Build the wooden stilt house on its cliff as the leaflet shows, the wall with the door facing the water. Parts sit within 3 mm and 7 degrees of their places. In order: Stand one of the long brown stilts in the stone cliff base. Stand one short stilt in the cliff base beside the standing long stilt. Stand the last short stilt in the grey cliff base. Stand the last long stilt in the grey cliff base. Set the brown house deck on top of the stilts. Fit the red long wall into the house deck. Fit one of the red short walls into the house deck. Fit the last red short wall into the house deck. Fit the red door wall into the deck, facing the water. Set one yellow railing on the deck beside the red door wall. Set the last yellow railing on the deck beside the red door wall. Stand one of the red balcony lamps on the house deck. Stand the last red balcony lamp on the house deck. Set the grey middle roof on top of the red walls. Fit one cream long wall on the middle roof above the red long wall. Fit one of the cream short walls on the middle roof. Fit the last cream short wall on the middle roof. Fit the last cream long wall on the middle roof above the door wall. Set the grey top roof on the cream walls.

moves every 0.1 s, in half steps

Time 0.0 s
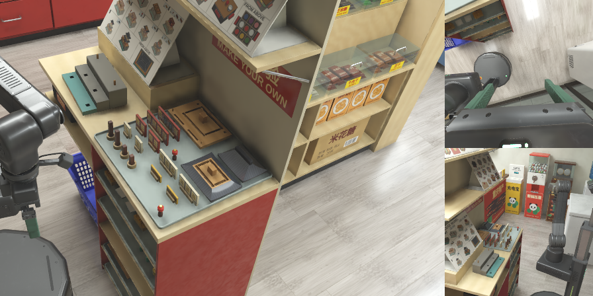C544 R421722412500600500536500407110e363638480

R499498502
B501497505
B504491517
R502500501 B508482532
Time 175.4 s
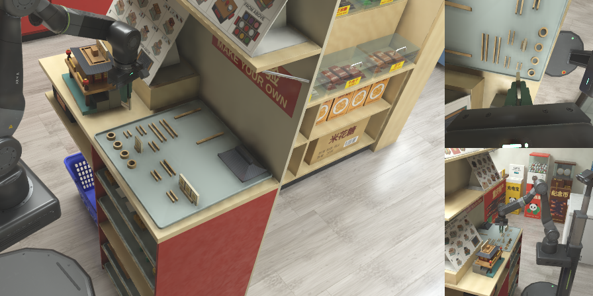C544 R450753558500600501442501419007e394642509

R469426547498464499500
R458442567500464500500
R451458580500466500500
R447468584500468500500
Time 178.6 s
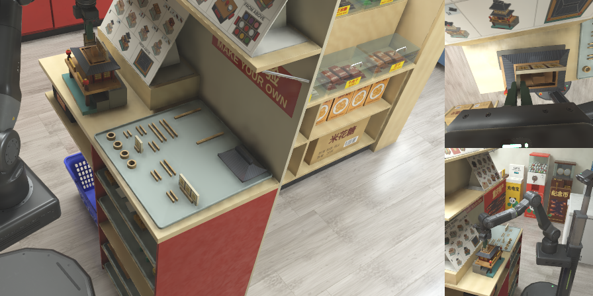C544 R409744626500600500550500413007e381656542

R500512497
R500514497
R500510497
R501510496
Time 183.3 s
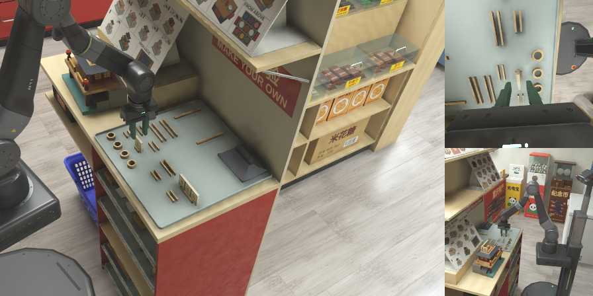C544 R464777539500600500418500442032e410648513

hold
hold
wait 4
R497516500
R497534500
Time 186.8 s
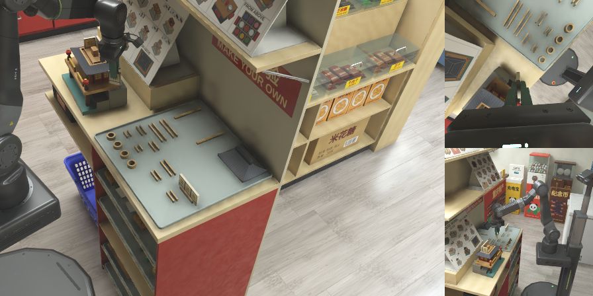C544 R438746579501600500482500402007e389642514

R453440568502464501500
R453442568500464500500
R455448567500462500500
R459458562502462501500
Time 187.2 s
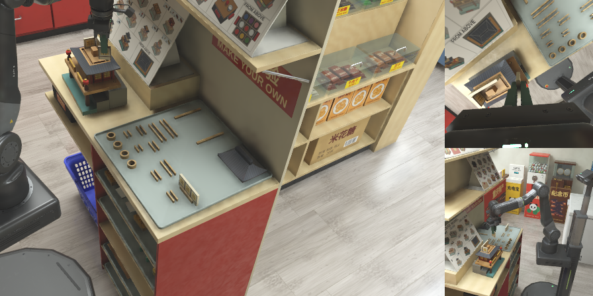C544 R427733595501600500511500401007e385643518

R466482550502464501500
R474508539500464500500
R483536525500464500500
R489554512500468500500
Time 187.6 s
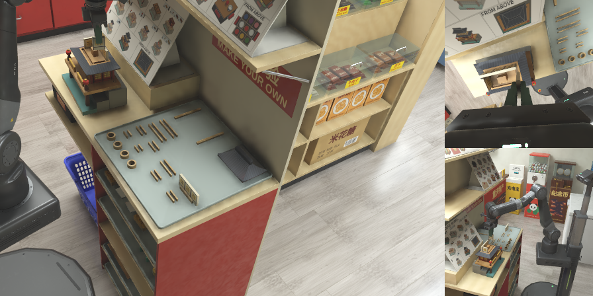C544 R421735604500600500539500408007e384646525

R495554503500476500500
R498540499502486501500
R501522496502494501500
hold
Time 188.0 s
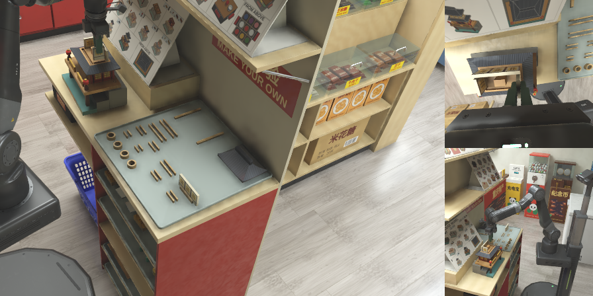C544 R421744605500600500550500413007e385648528

hold
hold
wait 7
R500504497
R500508494
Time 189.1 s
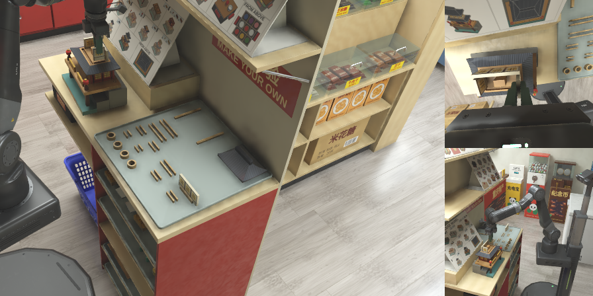C544 R421744605500600500550500413007e385648528

R500510494
R500510497
R500512497
R500514497
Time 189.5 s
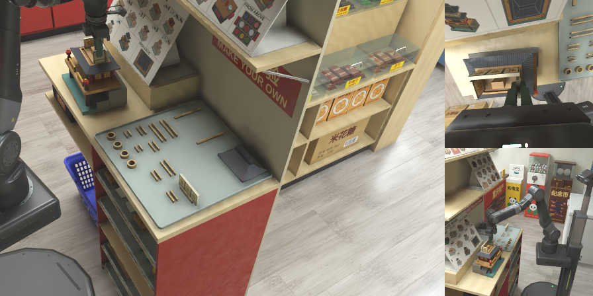C544 R421747605500600500550500413007e385648529

hold
hold
hold
R500498497500500500510
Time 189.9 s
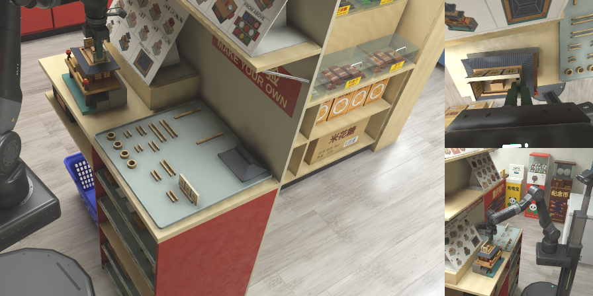C544 R421748605500600500550500413007e385649530

R500498497500500500509
hold
hold
hold
hold
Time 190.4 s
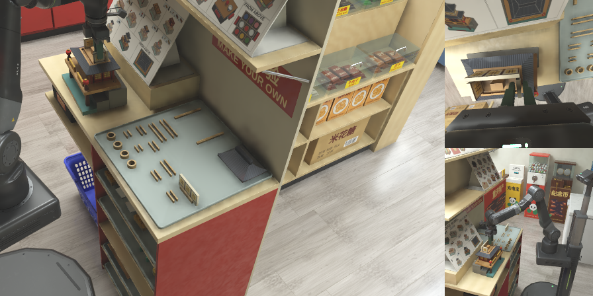C544 R421748605500600500550500413016e385649530

hold
R500484497
R501466496500502500516
R513460479500510500500
R530466457500522500500
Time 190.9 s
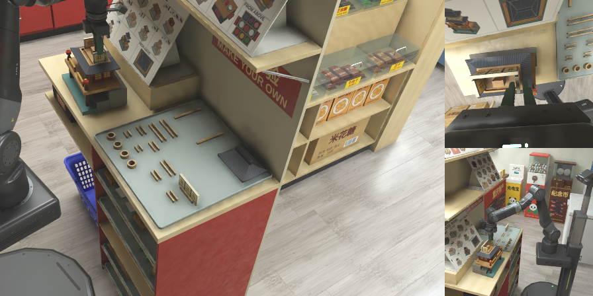C544 R422743603500600500547500412016e385647527

R548486436500528500500
R559508424500528500500
R563520417500528500500
R563520417500528500500
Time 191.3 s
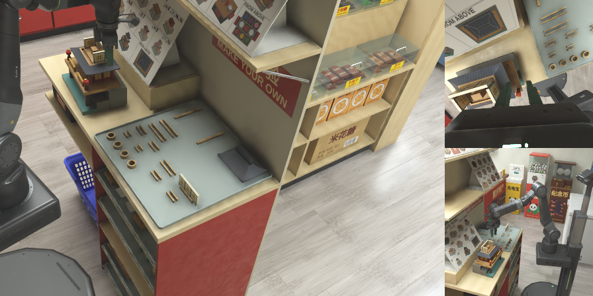C544 R434743588499600500527500404032e388644518

R563520417498530499500
R564520418498530499500
R563520417500528500500
R563520417500528500500
